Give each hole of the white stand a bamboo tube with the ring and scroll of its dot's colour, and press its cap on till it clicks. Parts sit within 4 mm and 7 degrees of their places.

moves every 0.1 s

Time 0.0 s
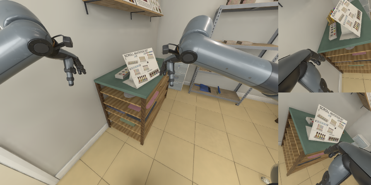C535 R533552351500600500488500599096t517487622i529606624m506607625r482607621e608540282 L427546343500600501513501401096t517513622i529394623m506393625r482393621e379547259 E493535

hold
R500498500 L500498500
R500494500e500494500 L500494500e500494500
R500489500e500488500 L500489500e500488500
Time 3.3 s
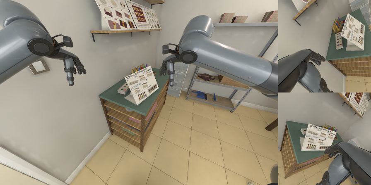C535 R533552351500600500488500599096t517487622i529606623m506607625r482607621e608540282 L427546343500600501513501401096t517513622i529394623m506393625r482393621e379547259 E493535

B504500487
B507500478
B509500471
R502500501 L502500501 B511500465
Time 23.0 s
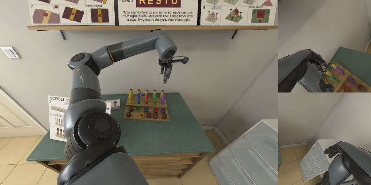C537 R627551258500600500579500561096t517487622i529606623m506607625r482607621e606539158 L539571374501600500465500406040t517482623i526426625m506425624r487460567e443537336 E552537

L476524526501486501500t500491499i500504499m500504499r500500499
L476524525500486501500t500502501i500497500m500498501r500500501
L476523526500485500500
L476523526500485500500
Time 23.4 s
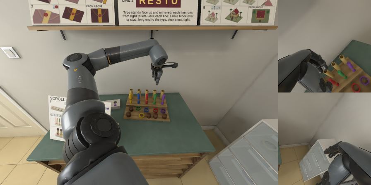C537 R627551258500600500579500561096t517487622i529606623m506607625r482607621e605539158 L529582385500600500486500401035t517479624i526427624m506427624r487460566e439537334 E552537

L477523526501486500500
L477523525501486500500
L476524525500485501500
L476524526500485500500
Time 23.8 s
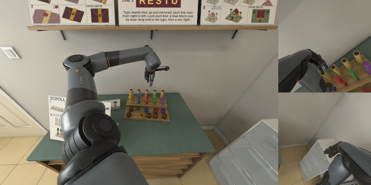C537 R627551258500600500579500561096t517487622i529606623m506607625r482607621e606539158 L519592397500600500509500400038t517480624i526426624m506426624r487460567e439538335 E552537

L476524526500486500500
L477523525500486500500
L477523525501486500500
L476523525501486501500
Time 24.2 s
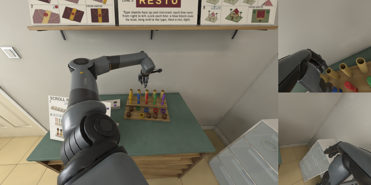C537 R627551258500600500579500561096t517487622i529606623m506607625r482607621e606539158 L508603408501600499530499405038t517480624i526426624m506426624r487460567e440542336 E552537

L476523525501486501500
L478522524500486500500
L482518520500489500500
L487513514501492500500
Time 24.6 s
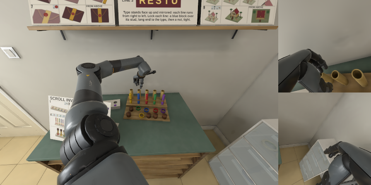C537 R627551258500600500579500561096t517487622i529606623m506607625r482607621e606539158 L499612419500600499548499413038t517480624i526426624m506426624r487460567e444548338 E552537

L493506507
L498501501
hold
hold
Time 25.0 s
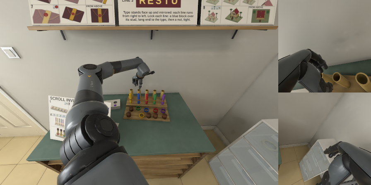C537 R627551258500600500579500561096t517487622i529606623m506607625r482607621e606539158 L497614421500600500551500414038t517480624i526426624m506426625r487460567e444549339 E552537

L504509504
L508518507
L508524507
L505525505
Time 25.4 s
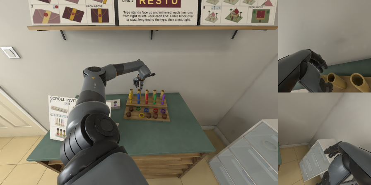C537 R627551258500600500579500561096t517487622i529606623m506607625r482607621e605539158 L499621423500600500551500414038t517480624i526426624m506426624r487460567e448553340 E552537

L502522502
L500516500t500496500i500502500m500503500
L499509499t500491500i499507500m500508500
L500505499t500489500i499511500m500511500
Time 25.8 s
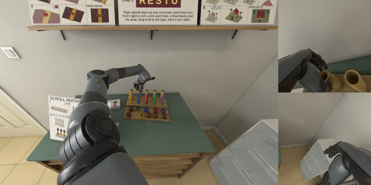C537 R627551258500600500579500561096t517487622i529606623m506607625r482607621e606539158 L500628423500600500551500414032t517477624i526428624m506429625r487460567e450556341 E552537

L501502500t500495500i499510500m500505500
Lt500501499i500501500m500499499
Lt501486496i500503499m500506497r500500499
Lt502473491i499508497m500512495r500500497
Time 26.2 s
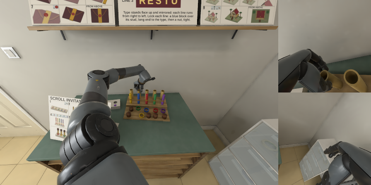C537 R627551258500600500579500561096t517487622i529606623m506607625r482607621e605539158 L500629423500600500551500414026t517475624i525433625m506432624r487460567e450557341 E552537

L500498500t502473492i499510497m500513496
L500488500t502476492i499511497r500500497
L500475500t503476492m500514495r500500497
L500461499t504475491i499512496r500500497
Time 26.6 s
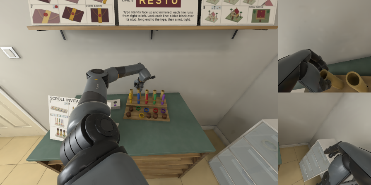C537 R627551258500600500579500561096t517487622i529606623m506607625r482607621e605539158 L500624423500600500551500414023t516472623i525433624m506432625r487460563e449554341 E552537

L500451499m500515494r500500497
L500447500t504473490i499513496m500516494r500500497
L497448500499499500500t504471489i499514495
L485458496499497500500m500517493r500499498
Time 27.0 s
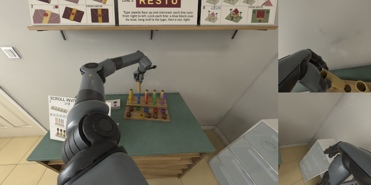C537 R627551258500600500579500561096t517487622i529606623m506607625r482607621e606539158 L500601423500600500552500414023t517472623i525433624m506432625r487460559e447547340 E552537

L471471492500496501500t504470488i499515495r500499498
L458486489500494501500t504468487m500518493
L451499488500493500500i499516495r500499499
L448504487499492500500
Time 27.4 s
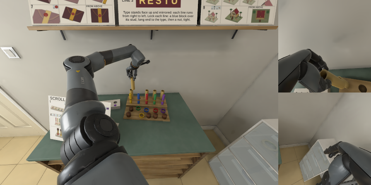C537 R627551258500600500579500561096t517487622i529606623m506607625r482607621e606539158 L483594419500600500559501419022t517472623i525433624m506432625r487458557e436538333 E552537

L448504487499492500500r500499499
L448504487500493500500
L448504486500492500500
L448504486499492500500
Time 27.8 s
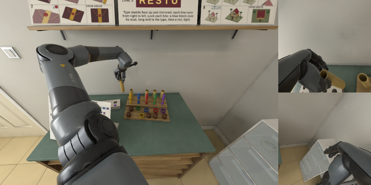C537 R627551258500600500579500561096t517487622i529606623m506607625r482607621e605539158 L460597413500600500568500427022t517472623i525433624m506432625r486457556e428526322 E552537

L448504487499492500500e490483479
L448504487499493500500t504469488i499515496m500517493e490486480
L449504487500493500500
L449504487500492501500
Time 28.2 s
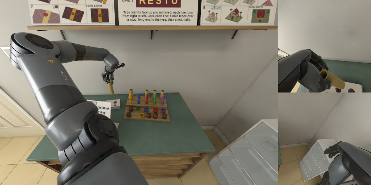C537 R627551258500600500579500561096t517487622i529606623m506607625r482607621e606539158 L437599407500600500576500435022t517472623i525433624m506432625r486457556e424519313 E552537

L448504486499492501500t504470488
L448504487500492500500t504471489i499514495m500516493
L448504487500493500500t504472489
L448504487500493500500
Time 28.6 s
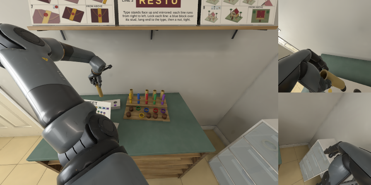C537 R627551258500600500579500561096t517487622i529606623m506607625r482607621e605539158 L414601402500600499583500444022t517472623i525434624m506432625r486457556e423515308 E552537

L450506487500492500500
L461514489500494500500t504470489
L474522493500496501500
L488524497t505469488i499515495m500517493
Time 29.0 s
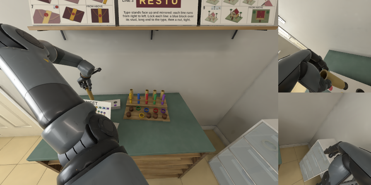C537 R627551258500600500579500561096t517487622i529606623m506607625r482607621e606539159 L397607397500600499588500452022t517472623i525434624m506433624r486457556e422515307 E552537

L496520500
L500512500
L500506499
hold
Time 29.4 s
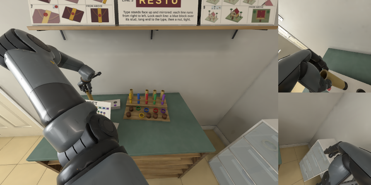C537 R627551258500600500579500561096t517487622i529606623m506607625r482607621e605539158 L396613397499600499588500452022t517472623i525434624m506433624r486457556e422517310 E552537

hold
hold
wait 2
L500506500
L499512501499500500500
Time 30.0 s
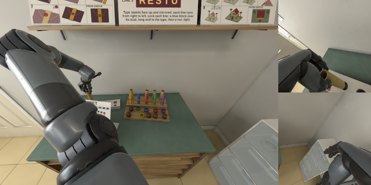C537 R627551258500600500579500561096t517487622i529606623m506607625r482607621e605539158 L396614397499600499588500452022t517472623i525434624m506433624r486457556e422518310 E552537

L499514502
L499514502
L500512500
L500510499
